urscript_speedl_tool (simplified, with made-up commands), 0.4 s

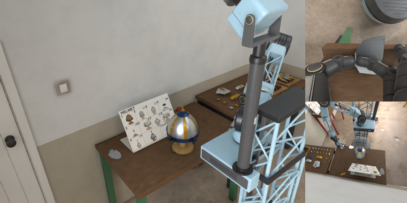R 574 1190 1597, -7 100 -4, -82 -8 -57, 0, tips 0 -14 158, 30 96 176, 0 9 160, -30 97 175. Base. Camera 1200, -3 49 87, 100 6 0

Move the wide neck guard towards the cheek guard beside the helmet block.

speedl(in_tool([0.000, 0.000, 0.000, 0.00, 0.00, 0.00]), a=5)
rq_move(242)
set_thumb([0.000, -0.015, 0.000])
set_index([0.000, 0.014, -0.009])
set_middle([0.000, 0.017, 0.000])
set_ring([0.000, 0.010, -0.006])
set_base([0.000, 0.000, 0.000])
